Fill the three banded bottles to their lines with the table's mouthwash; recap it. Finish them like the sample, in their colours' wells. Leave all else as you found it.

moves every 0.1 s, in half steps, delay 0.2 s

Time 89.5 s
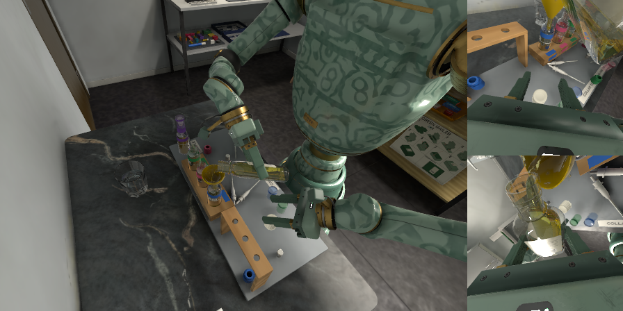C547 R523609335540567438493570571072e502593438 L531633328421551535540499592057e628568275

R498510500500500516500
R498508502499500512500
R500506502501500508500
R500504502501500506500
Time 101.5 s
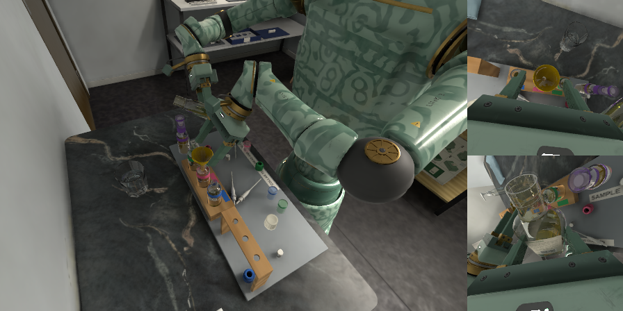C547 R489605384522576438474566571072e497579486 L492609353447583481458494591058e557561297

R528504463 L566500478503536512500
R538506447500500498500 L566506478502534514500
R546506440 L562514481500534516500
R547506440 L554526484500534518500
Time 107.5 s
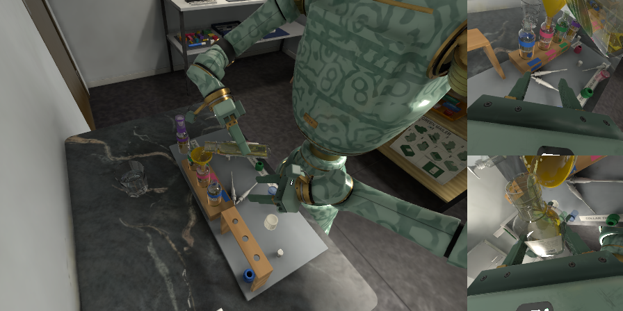C547 R514607350548562438500571570072e498590454 L523633343421551535540499592056e613575277

hold
R500498500500500498500
R500498500
hold
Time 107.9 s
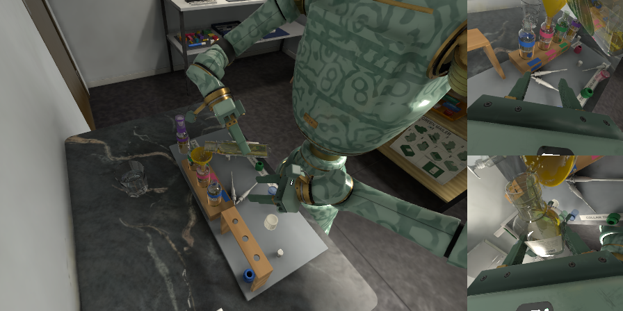C547 R514606350548562438500571570072e497590454 L523633343421551535540499592056e613575277

R500498502500500498500
hold
R500498500500500500500
R502504500501500508500
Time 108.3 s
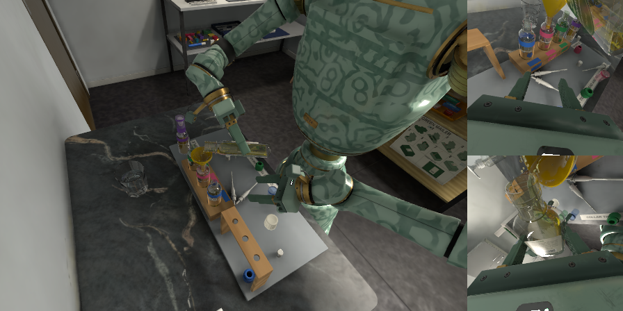C547 R514606350549561437501571570072e497590454 L523633343421551535540499592056e613575277

R502512500500500514500
R500514500500500518500
R498514502500500518500
R500512502500500516500e506508499
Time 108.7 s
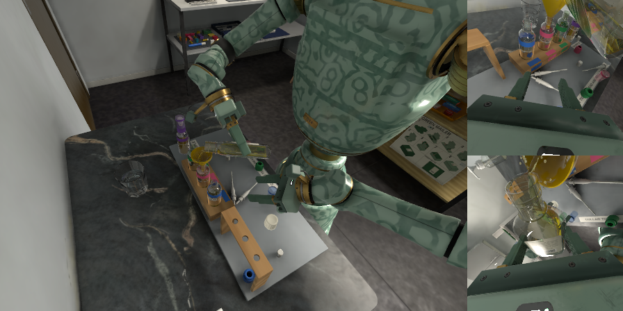C547 R514608350544564438496571570072e498591454 L523633343421551535540499592056e613575277

R500510500499500512500
R500506500501500508500
R500502500501500506500
hold
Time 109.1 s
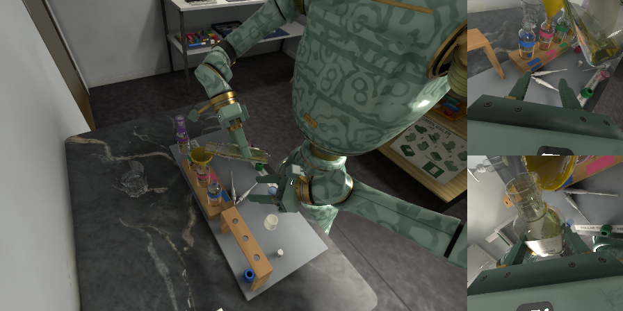C547 R514611350537569438489570570072e499592454 L523633343421551535540499592056e613575277

hold
hold
hold
hold
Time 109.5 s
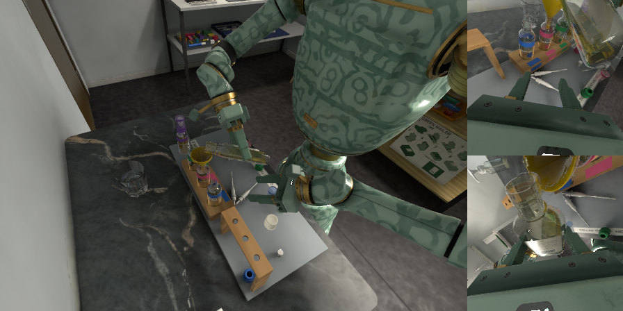C547 R514611350536570438487570571072e498592454 L523633343421551535540499592056e613575277

hold
hold
hold
hold
